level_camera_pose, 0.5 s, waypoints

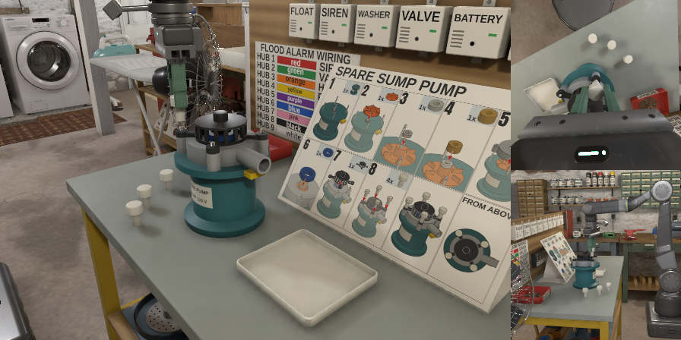R -133 166 676, 0 100 0, -35 0 94, 28. Base. Camera 396, 0 41 91, 100 1 0
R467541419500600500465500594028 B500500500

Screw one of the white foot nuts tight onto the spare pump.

R467546419500600500465500594000
